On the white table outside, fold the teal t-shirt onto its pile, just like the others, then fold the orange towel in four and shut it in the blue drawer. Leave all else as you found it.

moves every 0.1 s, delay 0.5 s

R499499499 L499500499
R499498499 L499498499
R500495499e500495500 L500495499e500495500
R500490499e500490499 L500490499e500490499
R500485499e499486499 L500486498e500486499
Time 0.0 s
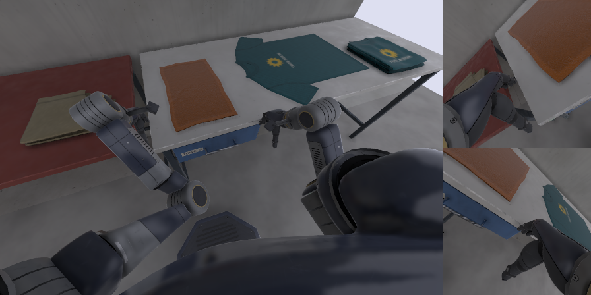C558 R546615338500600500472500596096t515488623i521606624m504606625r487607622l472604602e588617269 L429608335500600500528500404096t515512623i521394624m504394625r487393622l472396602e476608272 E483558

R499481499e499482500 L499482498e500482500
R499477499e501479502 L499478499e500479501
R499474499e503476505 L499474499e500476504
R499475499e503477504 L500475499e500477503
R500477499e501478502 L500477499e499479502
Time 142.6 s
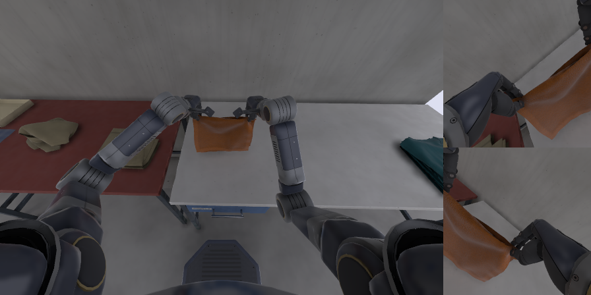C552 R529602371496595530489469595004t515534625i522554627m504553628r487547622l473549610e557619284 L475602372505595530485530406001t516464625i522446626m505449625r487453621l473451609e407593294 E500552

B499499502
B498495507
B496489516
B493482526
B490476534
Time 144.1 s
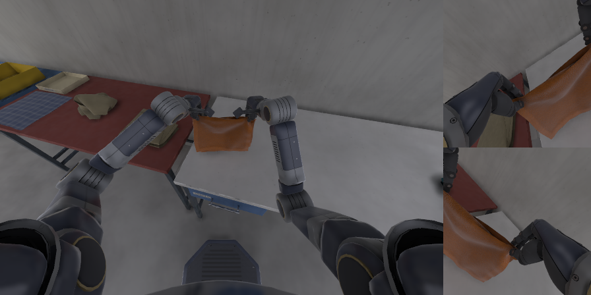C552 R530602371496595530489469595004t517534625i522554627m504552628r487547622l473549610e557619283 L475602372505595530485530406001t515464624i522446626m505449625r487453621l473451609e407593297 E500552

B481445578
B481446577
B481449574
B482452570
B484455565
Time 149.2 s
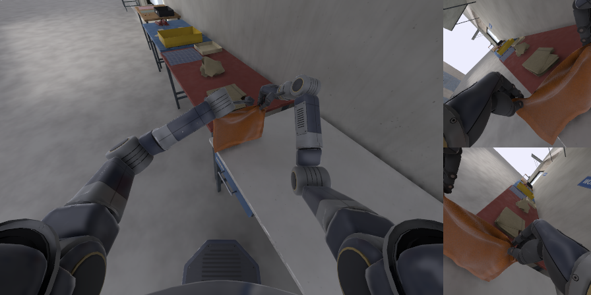C552 R548606397489597523457474587001t522535625i521554627m505547626r487547622l473549610e567605297 L498606381496596526517526405000t514463624i522447626m502449625r487453621l473451609e434587309 E500552

R509505507500496499500t499543477 L510506501500496500500
R504509498 L504510496
R501511493 L500511493
R501510492 L501510492e499503499
R504509489 L503509489501500500500
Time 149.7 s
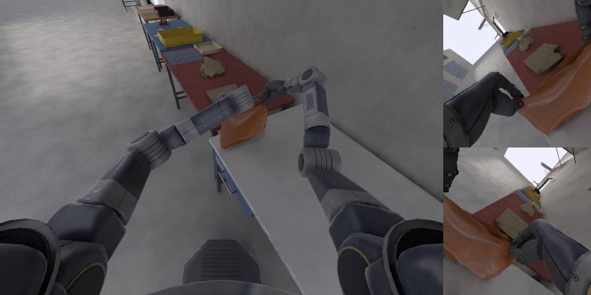C552 R556607408486597520446475581001t523535625i521554627m505547626r487547622l473549610e570591305 L507607384493597523529524408000t515463625i523447626m509448626r487453621l473451609e449583312 E500552

R507508485 L506508485
R508507482501500501500 L508507483
R508506482 L508507482
R508506483 L508507482501500500500
R507507483501500501500 L507507483
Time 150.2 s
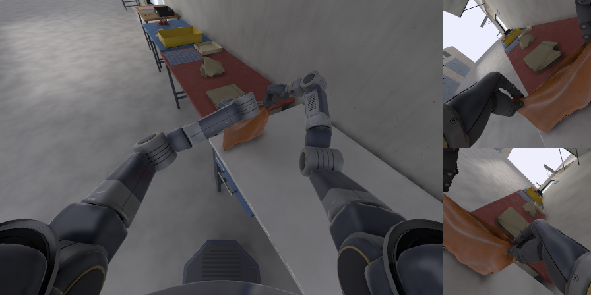C552 R558613407486597520444476579000t523536625i521555627m505547626r487547622l473549610e571591305 L510613382492597523531525408000t515463625i523447626m509448626r487453621l473451609e453584311 E500552

R508507483 L507507484501500501500
R507506484 L507506484
R504503490 L504503489
hold
L498500499
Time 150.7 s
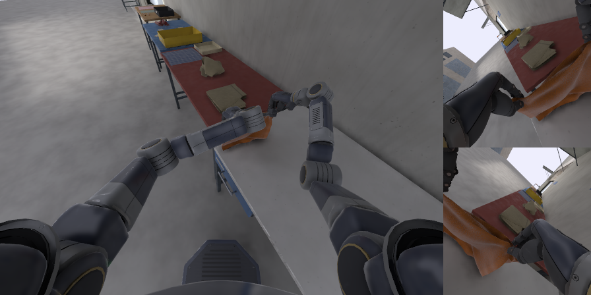C552 R563617399485597522444474579000t523536625i521555627m505547626r487547622l473549610e573600299 L514617374492597525531526409000t515463625i523447626m509448626r487453621l473451609e453588309 E500552

hold
hold
hold
R499498498
L498498499
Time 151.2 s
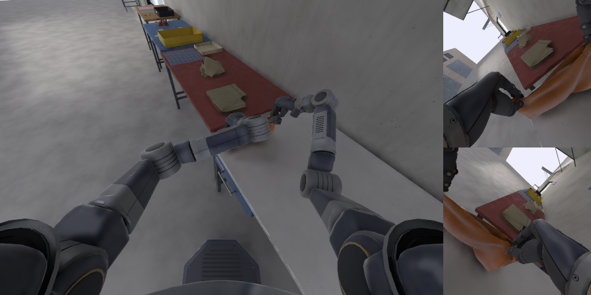C552 R566620394484596522445473579000t523536625i521555627m505547626r487547622l473549610e574606294 L517620369491596526531527409000t515463625i523447626m509448626r487453621l473451609e455590308 E500552

R498499499
L498499499
hold
hold
R503502492501500500500 L502502491
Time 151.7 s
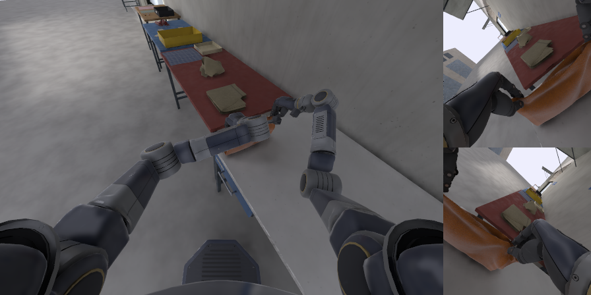C552 R565620393485596522445473579000t523536625i521555627m505547626r487547622l473549610e574606294 L517620369491596525531527409000t515463625i523447626m509448626r487453621l473451609e455591308 E500552

R507506485 L506506485501500500500
R508509483501500501500 L508510483502500500500e504505497
R508511483502500501500 L507512483e504505497
R507513484502500501500 L506513484502500501500
R506513485501500501500 L506514485
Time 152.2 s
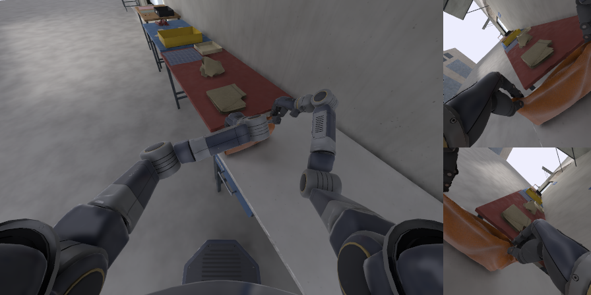C552 R565620393485596522445473579000t523536625i521555627m505547626r487547622l473549610e574606294 L517620369491596525531527409000t515463625i523447626m509448626r487453621l473451609e455590308 E500552

R507513485501500501500 L507514484501500500500
R507512484502500501500 L507513484502499500500
R507513484 L507513484
R507513484501500501500 L506513485501500501500
R507513485501500501500 L506514484502500501500
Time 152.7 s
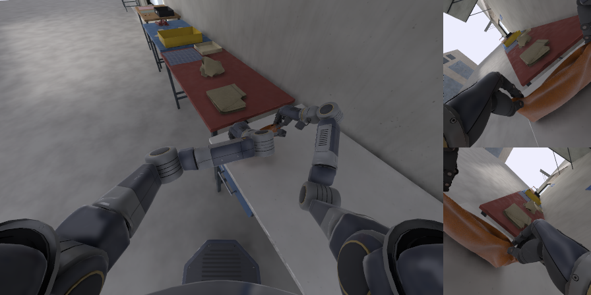C552 R570626385483595525445470578000t523536625i521555627m505547626r487547622l473549610e574613286 L521626360490595528530530410000t515463624i523447626m509448626r487453621l473451609e457594306 E500552

R507513485502500501500 L506513484
R507513485 L507513484501500500500
R507513484501500501500 L507513485502500501500
R507512484501500501500 L507513484502500501500e508503495
R507513485502500501500 L506513484502500500500
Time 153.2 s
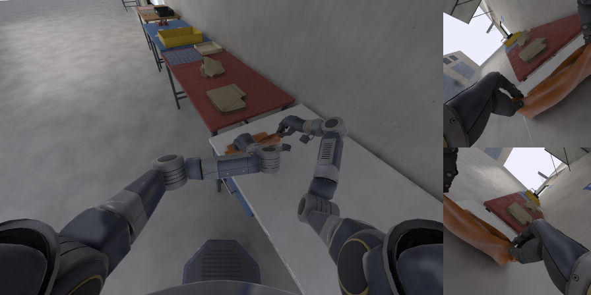C552 R574634377481594527446467577000t523536625i521555627m505547626r487547622l473549610e573619279 L525634352489594531531533411000t515463624i523447626m509448626r487453621l473451609e461598303 E500552

R507513485 L507513485
R507513485501500501500 L507514485501500501500
R507513485502500501500 L506513484502500501500
R507513484502500501500 L507513484
R507512484501500501500 L507513484501500500500
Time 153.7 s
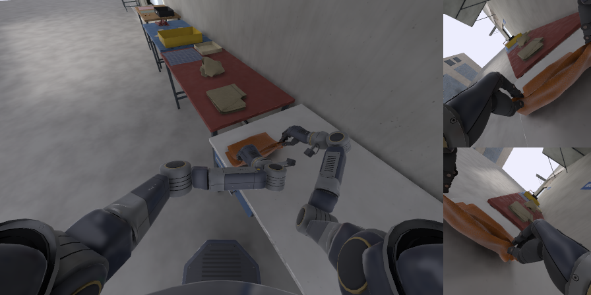C552 R579643368479593530446463576000t523536625i521555627m505547626r487547622l473549610e571624270 L530643343488593535530537412000t515463624i523447626m509448626r487453621l473451609e466602299 E500552

R507513485501500501500 L506513484502500500500
R507513485502500501500 L506513485502500501500
R507513485 L507513485502500501500
R507513484501500501500 L507513484
R507513484501500501500 L507513484501500500500
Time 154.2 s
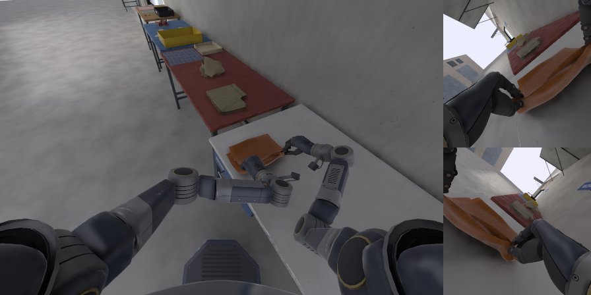C552 R583650361478592532447461575000t523536625i521556627m505547626r487547622l473549610e569627265 L534650336487592537530539413000t515463624i523447626m509448626r487453621l473451609e470605295 E500552

R507513485502500501500 L507513484502500500500
R506512486 L506512485
R503507491 L503507491
L500502497
R499499499 L499500500500500500500
